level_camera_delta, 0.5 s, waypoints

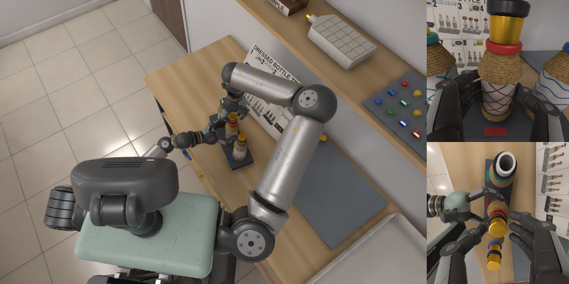R 60 919 560, 0 100 1, 86 0 51, 41, tips 0 -30 145, 23 28 147, 0 28 147, -23 28 146. L 55 1051 560, 91 26 34, 34 1 -94, 52, tips 0 36 144, 23 -33 146, 0 -34 147, -23 -34 146. Base. Camera 1155, -2 90 43, 100 3 0

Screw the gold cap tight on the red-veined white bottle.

R498499501500500500489t500510498i500495499m500495499r500496500 L500500500500500500485t500478494i500511498m500512498r500514497 B500500500
